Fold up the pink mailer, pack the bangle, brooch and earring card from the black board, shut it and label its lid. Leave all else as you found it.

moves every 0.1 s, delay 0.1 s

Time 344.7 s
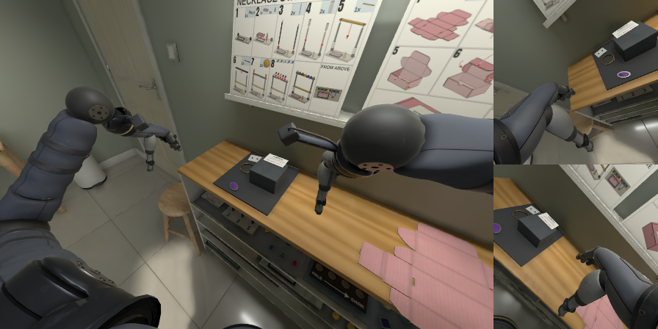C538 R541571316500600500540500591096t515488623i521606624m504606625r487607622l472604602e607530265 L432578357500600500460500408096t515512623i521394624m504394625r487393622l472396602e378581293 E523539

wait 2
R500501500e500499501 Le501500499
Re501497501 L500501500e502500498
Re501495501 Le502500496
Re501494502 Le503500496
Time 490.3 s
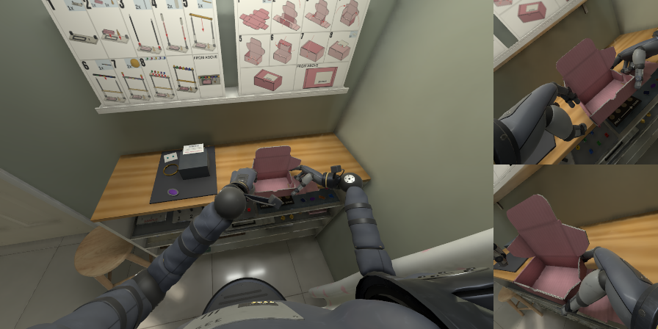C548 R541642351416553484482500598091t510490623i525597627m508595626r490543556l478542551e582628256 L502624331514596524487526404043t515482624i524424625m507424625r490460566l478461560e435628259 E491549

R483503493500499500500t500527504 L499499486489497504500t500520500i500480500m500480500
R475503490500498500500 L499499483487497505500
R473502489501498500500t501527504m498486500 L500500482487497506500e511494514
R474502489500498500500 L500500483486497506500e506491520
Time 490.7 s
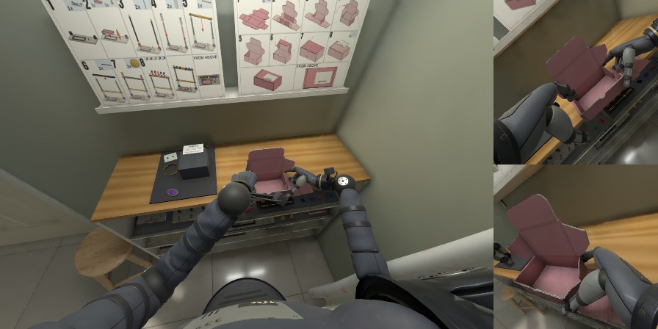C548 R532642347417553483479500598091t511490623i525597627m507595626r490543556l478542551e578629253 L501624324506600507490508401081t515501625i524405626m507405625r490460566l478461560e441626263 E491549

R478502491500498500500 L499500485487497505500e504490520
R486502495t503527504 L500500490492499503500e502494512
L500500496497500501500
hold
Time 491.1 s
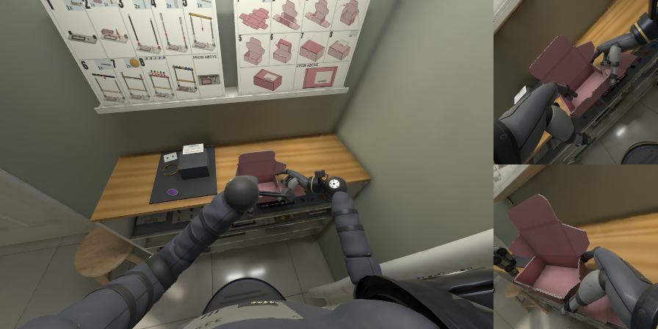C548 R526642345417553481478500597091t513490623i525597627m507595626r490543556l478542551e576630252 L501623318501600495492495400083t515502624i524404625m507404625r490460566l478461560e442623268 E491549

hold
L507505514494500503500e504488519
R500501499 L512511526489501506500e506476535
L511520528489501506500e499477532
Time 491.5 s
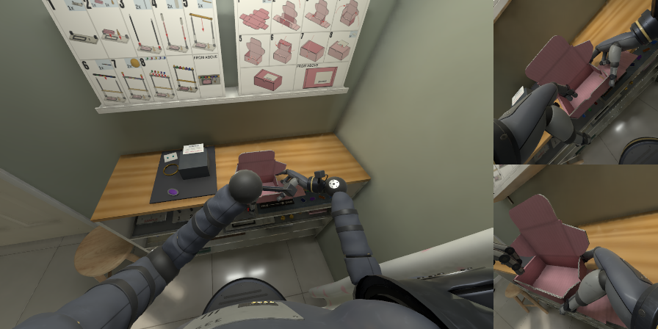C548 R526642345417553481478500597091t513490624i525597626m507595626r490543556l478542551e576630252 L504626324496599487492486401083t515502624i524404625m507404625r490460566l478461560e443619276 E491549

L507528523493501504500e491483522
L501534515497500501500e484490513
L499537509e484498502
L499532504e490504495
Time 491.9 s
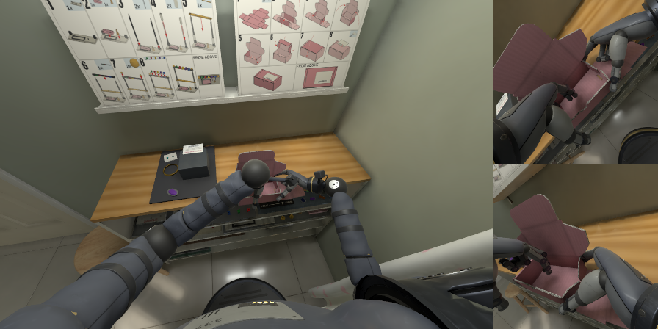C548 R526642344417553481478500597091t514490624i525597626m507595626r490543556l478542551e576630252 L505640331493598480493479402083t515502624i524404625m507404625r490460566l478461560e439614282 E491549

L500522501
L500512500
hold
L498510498i501496500
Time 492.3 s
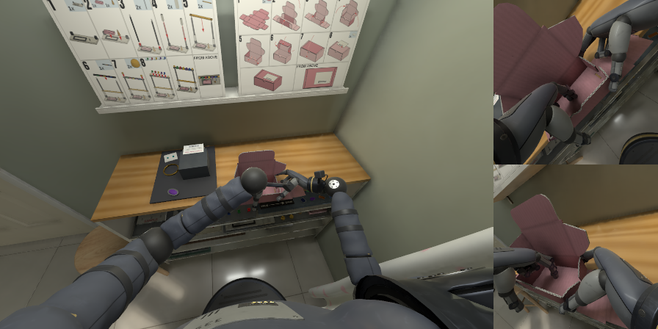C548 R526642345417553481478500598091t514491624i524598626m506595626r490543556l478542551e576630252 L506643332495598483492483402081t515502624i523407626m507404625r490460566l478461560e437615281 E491549

hold
Rt500519503i499492501m499489500 Li502495499m499500500
Rt500506501i500497500m500496500 L499510498496500502500
Rt500499500i500501500m500501500 L499510499i502494499
Rt500498499i501502500m500502500
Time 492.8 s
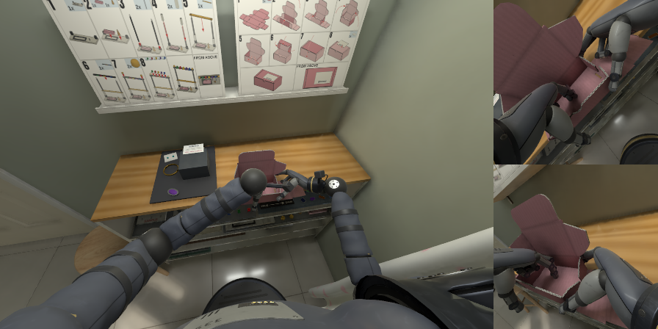C548 R526642345417553481478500597092t514490624i524598626m506596626r490543556l478542551e576630252 L505643332494598483492483402082t515502624i523406625m506404625r490460566l478461560e437615281 E491549

Rt500497499i500503500m500503500 Li502494500
Rt500498499i500501500m500504500 Li502493500m500500501
Ri500502500m500508500r500498503l501498502 Li503493499
Ri500501500r500497504l500499503 Li503492499
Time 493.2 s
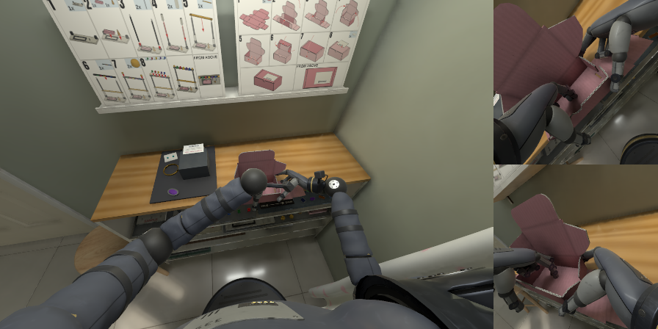C548 R526642345417553481478500598096t515487623i524605625m506600626r490543556l478542551e576630252 L505643332494598484492483402082t515502624i523407626m506404625r490460566l478461560e437615281 E491549

Rt500501501r500498507l501498506 Li503491498
Ri500501500l500499504
Rr500500504 L499510499i503491498
Rm500500499r500500502l500500502 Li503490498m500500499
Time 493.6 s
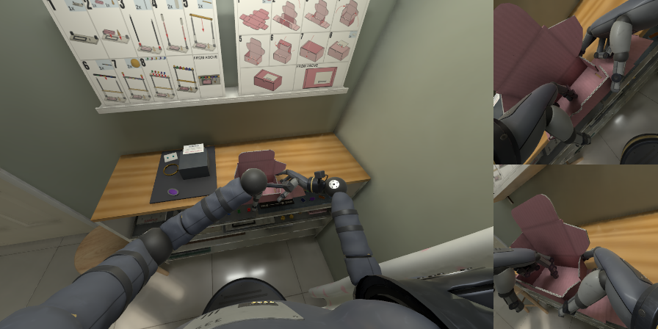C548 R526642345417553481478500597096t514488623i524607624m506606626r490540564l478539557e576630252 L505643332494598484492483402082t515502624i523406626m506404625r490460566l478461560e437615281 E491549

Rt501500500r500500502
Ri500499500r500500502 Li503490498
Rl501500501 Li503490498
Lm500500501
Rl500500501 Li503490498
hold
Li503489497
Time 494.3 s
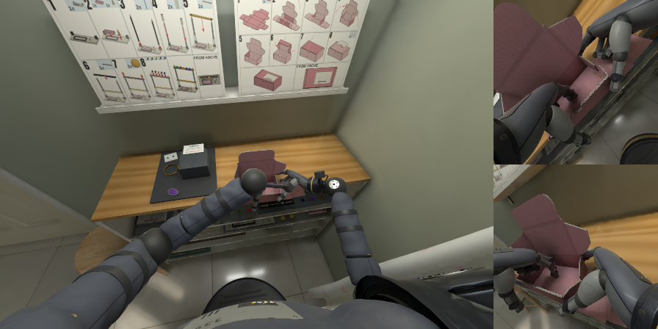C548 R526642345417553481478499597096t516488623i524606624m506606625r490540566l478540559e576630252 L505643332494598483492483402083t515502624i524405626m506404625r490460566l478461560e437615281 E491549

hold
hold
hold
hold
Li501495500
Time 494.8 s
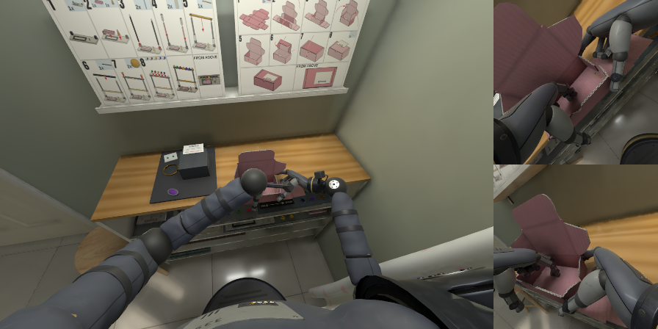C548 R526642345417553481478500597096t516488623i524606624m506606625r490540566l478540559e576630252 L505643332494598483492483402085t515502624i525399624m506405625r490460566l478461560e437615281 E491549

R502501502 Li500497500
R510500503 Li500498500
R519499504500501500500 Li500499500
R528498503500504500500 Li499500500m501499501
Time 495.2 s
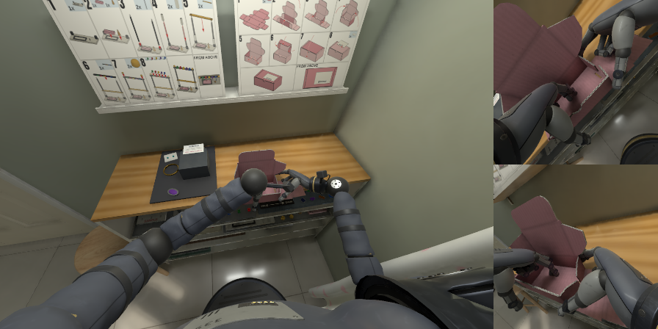C548 R531641345417553482478499598096t516488623i524606624m506606625r490540566l478540559e578630252 L505643332494598483492483402085t515502624i525399625m506405625r490460566l478461560e437615281 E491549

R531497500499507500500 Li499501500
R520498499 Li499501500
R506500500500502500500 Li499502500m501498500
Li498503501
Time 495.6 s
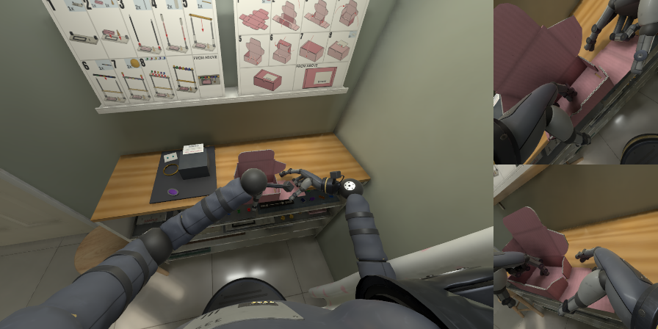C548 R539640345416553487485500599096t516488623i524606624m506606625r490540566l478540559e581629249 L505643332494598484492483402084t515502624i525400625m506405625r490460566l478461560e437615281 E491549

R500501502 Lm502497501
Li498504501
Li498505501m502497501
R500501502 Li498506501m502496500
Li498506501
